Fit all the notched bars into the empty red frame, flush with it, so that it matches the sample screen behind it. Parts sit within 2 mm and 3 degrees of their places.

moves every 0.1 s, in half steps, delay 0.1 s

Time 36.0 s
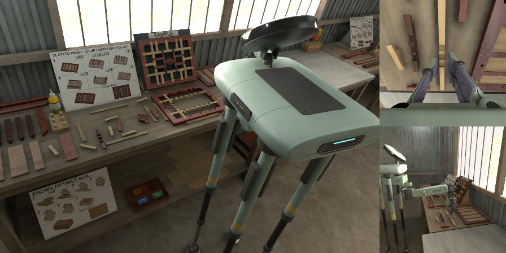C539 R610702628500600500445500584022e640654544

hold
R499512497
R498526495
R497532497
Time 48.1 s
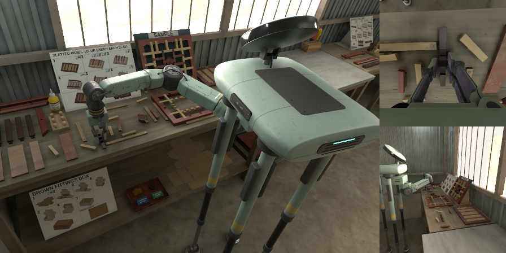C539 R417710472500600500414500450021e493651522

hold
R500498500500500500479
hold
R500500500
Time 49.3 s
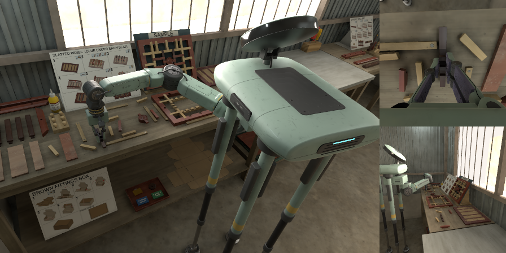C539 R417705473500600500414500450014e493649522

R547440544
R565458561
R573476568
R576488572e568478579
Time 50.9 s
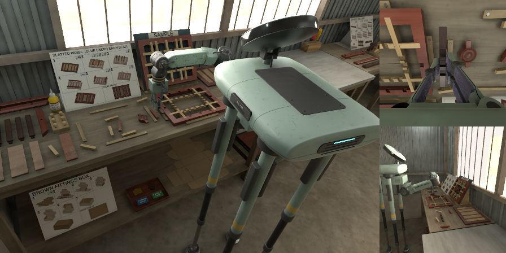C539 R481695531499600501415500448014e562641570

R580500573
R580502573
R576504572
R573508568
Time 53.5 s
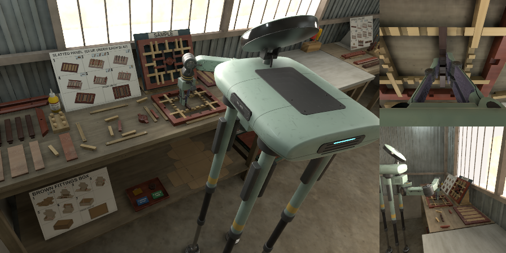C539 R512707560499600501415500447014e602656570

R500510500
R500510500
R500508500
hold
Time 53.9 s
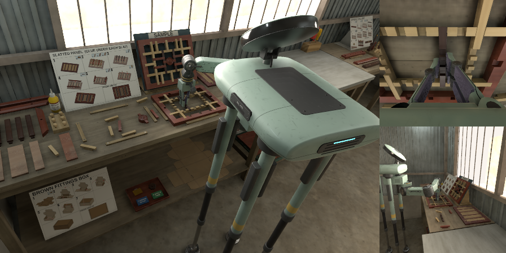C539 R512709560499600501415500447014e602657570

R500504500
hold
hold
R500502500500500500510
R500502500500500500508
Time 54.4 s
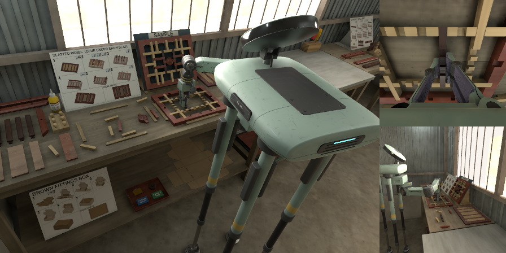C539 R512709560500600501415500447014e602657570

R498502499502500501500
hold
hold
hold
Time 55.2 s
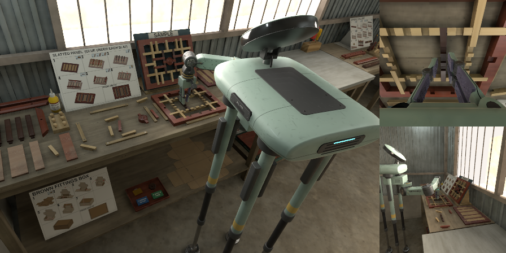C539 R513702560499600501414500448022e602654570

R576472537498532499500
R579486538498536499500
R579494538500538500500
R583496540501538498500e570496454
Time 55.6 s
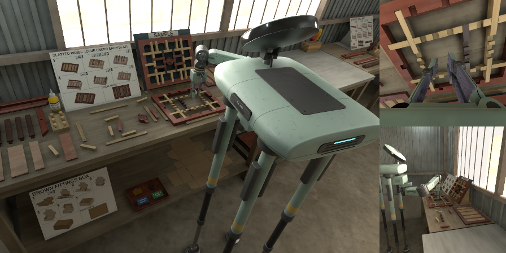C539 R530697569499600501404499471022e617653563

R581498539501536498500e563496453
R579500538500536500500e556478446
R580500541498538499500e554466440
R581498539498538499500e547480446
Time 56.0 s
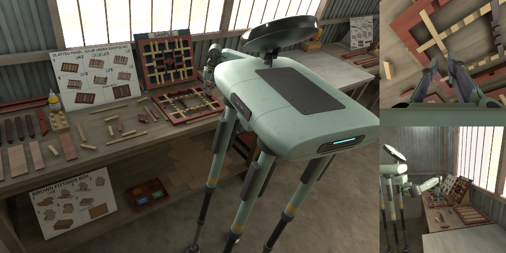C539 R547697577499600501400499499022e631651552

R579500538501536498500e542494453
R579500538501536498500
R578500537500536500500
R581500539500538500500
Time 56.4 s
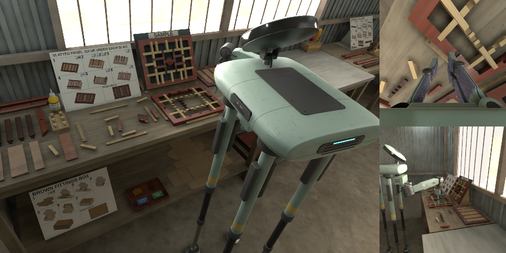C539 R567697587500600500405500530022e643649539

R581500539501538498500
R581500539501538498500
R581500539500538500500
R579500538500536500500
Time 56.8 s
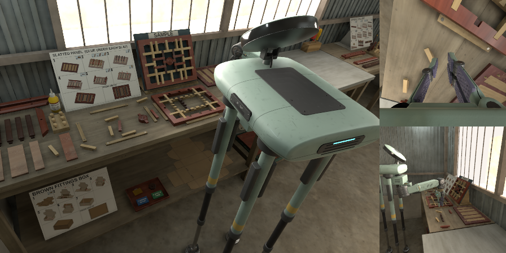C539 R582697594500600500415500553022e647649533

R581502539501538498500
R581502539501538498500
R579504538500536500500
R576504537500534500500
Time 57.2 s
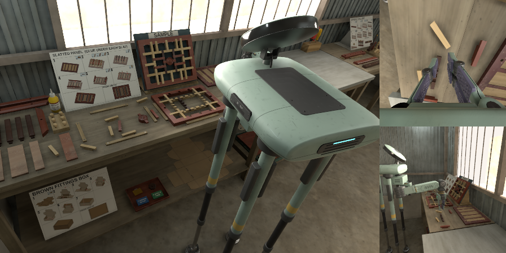C539 R600697603500600500433500575022e650650529

R566508533501528498500
R554512527501520498500
R533516519
R518516510503504499500
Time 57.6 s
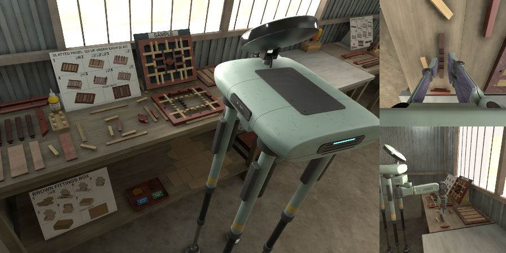C539 R614699609500600499449500586022e650651528

R507514503
R502508501
hold
R498502499
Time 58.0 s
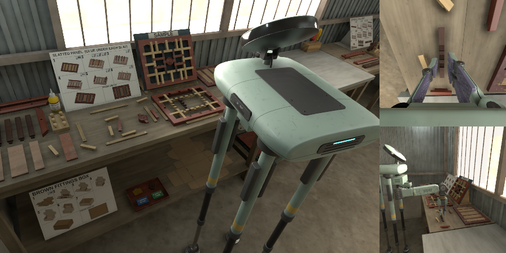C539 R615701610500600500449500586022e651652527

hold
R500500500
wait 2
R501512498500498500500
R503526497
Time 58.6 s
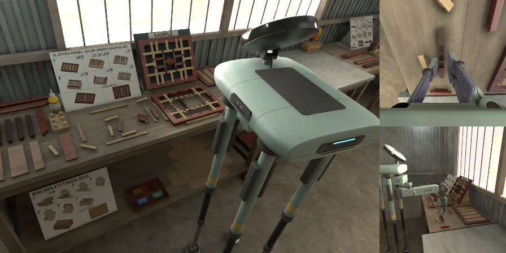C539 R615702610500600501449500586022e651652527

R503532497
R501532498
R500524500
R500516500
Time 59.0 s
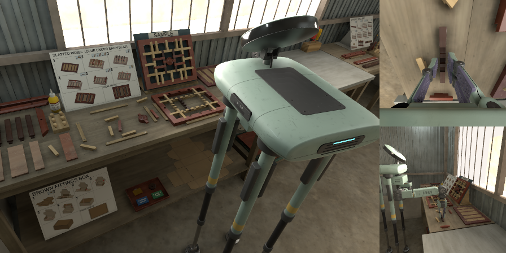C539 R615708609500600500449500586022e652655527

R500508500
hold
hold
R500500500500500500478
hold
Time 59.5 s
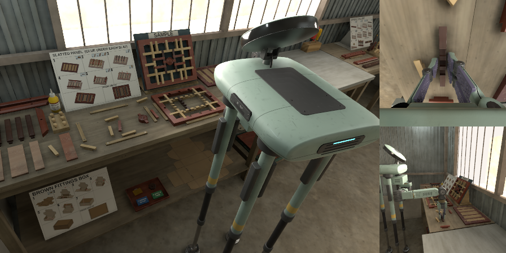C539 R615710609500600501449500586022e652657527

hold
hold
hold
hold
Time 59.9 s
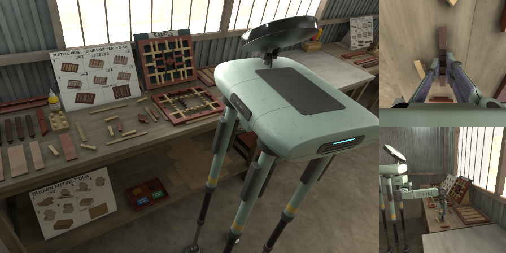C539 R615710609500600501449500586014e652657527

hold
hold
hold
hold
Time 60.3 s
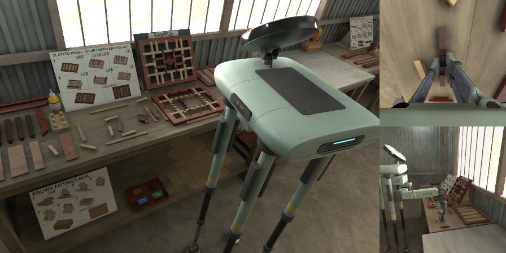C539 R615710609500600501449500586013e652657527

R500476500
R496450498500498500500
R476438490500486500500
R456444481498474499500
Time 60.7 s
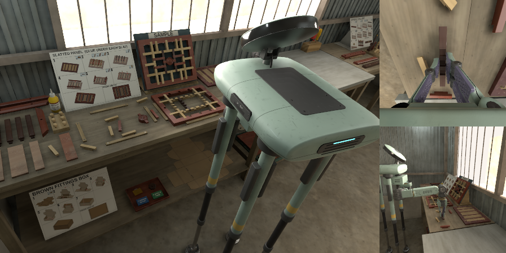C539 R615703609500600501447499585013e652654527

R439458474498468499500
R433474469500466500500
R431488468500464500500
R430492470499462502500
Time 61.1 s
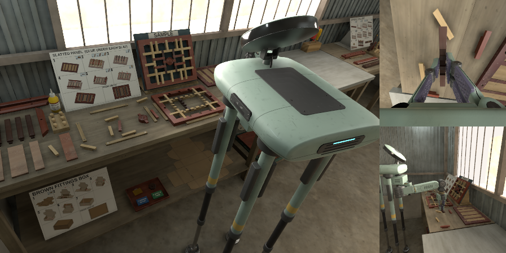C539 R601695603501600501428500570013e650650528

R430496470497464501500
R431498468500464500500
R429498468500462500500
R429498468499464502500
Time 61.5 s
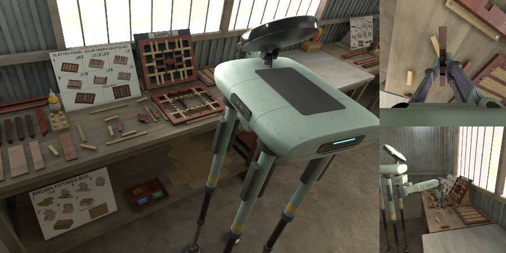C539 R586694596501600501412500547013e648649531

R430500470499464502500
R430500470500462500500
R429500468500462500500
R429500468500464500500
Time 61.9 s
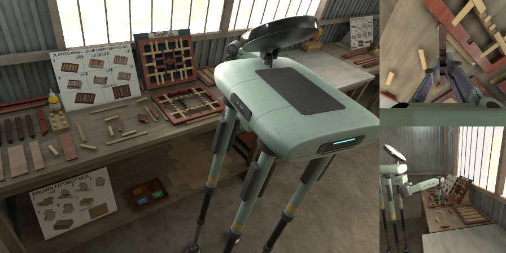C539 R571694590501600501402500521013e644649537

R430500470499464502500
R430500470499464502500
R429502468500464500500e465494537
R431502468500464500500e460492537
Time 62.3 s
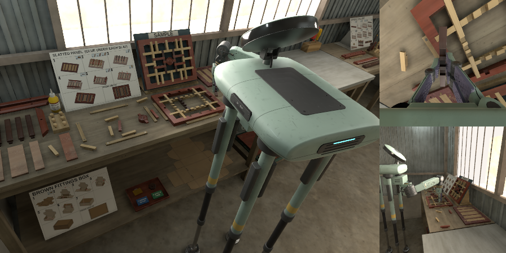C539 R556694583500600501400500493013e638649545

R429502468500464500500
R430504470499464502500
R432506471499464502500
R433510469500464500500
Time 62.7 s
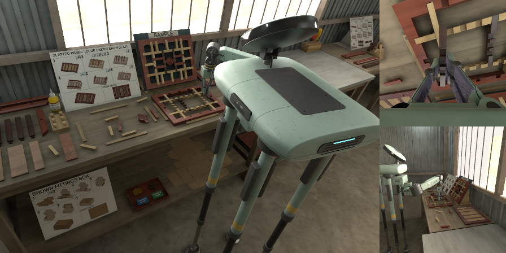C539 R540695576500600501406500466013e629648553

R438516471500468500500
R448520478500476500500
R467522486499486502500
R483520493
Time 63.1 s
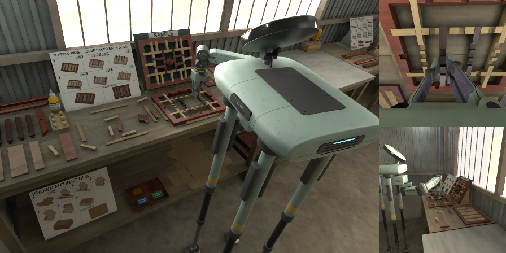C539 R528699570500600501415501447013e618649561

R494518498
R498514499500500500500
R500510500
R502508501
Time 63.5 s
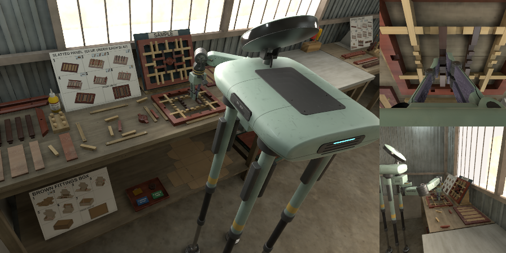C539 R527702570500600501416500446013e617651562

R502506501
R500504500
hold
hold
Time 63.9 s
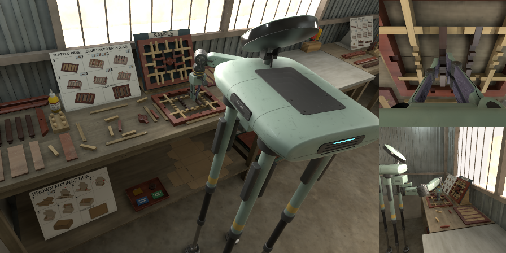C539 R527704570500600501415500447013e617652563

R500500500
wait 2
R500504500
R503510499
R503512499
R500510500
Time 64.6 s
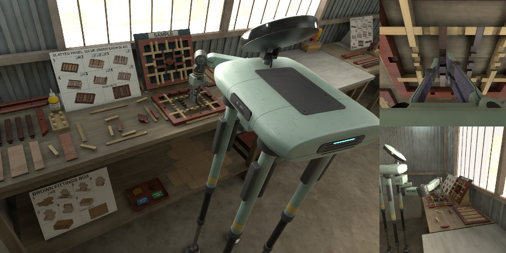C539 R527705570500600501415500447013e617653563

R500510500
R500510500
R500510500
R500510500
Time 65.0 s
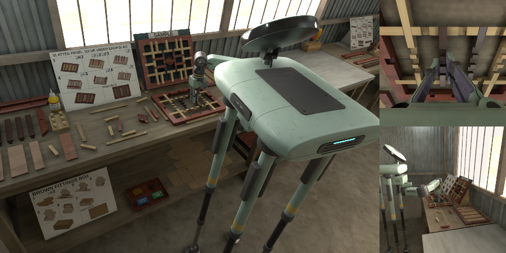C539 R527707570500600501415500447013e617654563

R500510500
R500508500
hold
R500502500
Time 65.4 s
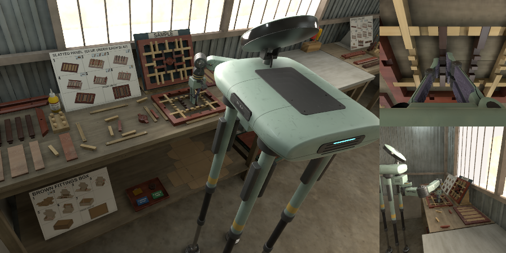C539 R527709570500600501415500447013e617655563

hold
hold
R500502500502500501510
R500502500502500501509
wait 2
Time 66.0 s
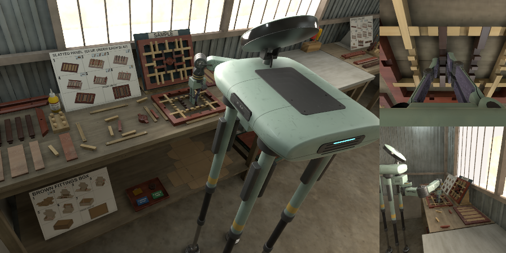C539 R527709570500600501416500447021e617655563

hold
hold
R500476500
R506452502498502499500
R530444511493512497500
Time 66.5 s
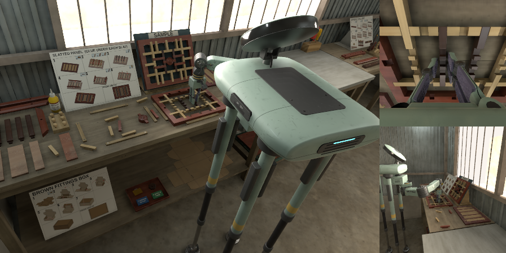C539 R527706570499600501415500447022e618652562

R557448520488522493500
R577462528484528491500
R585480530483530493500e547486461
R589490531483530495500e547466451
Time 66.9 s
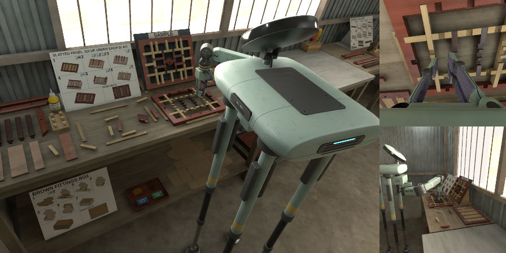C539 R538696574503600493409500459022e623650558

R592494533481530494500e542468453
R586496532483530495500
R590500534483530495500
R589502531482530497500e529506473
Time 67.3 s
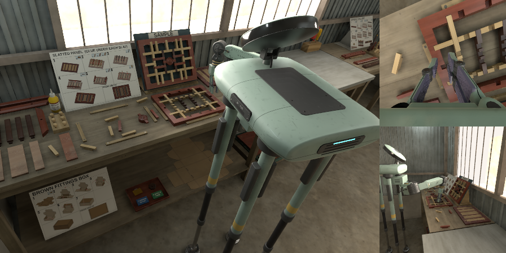C539 R557695581503598479402499481022e633645548

R587502531482530497500e522482468
R584504532484528497500e515480474
R581504530483528499500e514498482
R568508525487522501500e513510490
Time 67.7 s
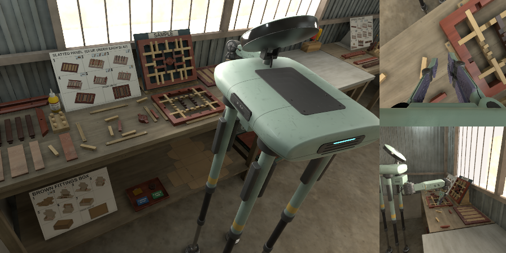C539 R577695588499594466400500504022e638644542

R557512520489518500500
R536516513
R517518507498502499500
R505514504e498496499
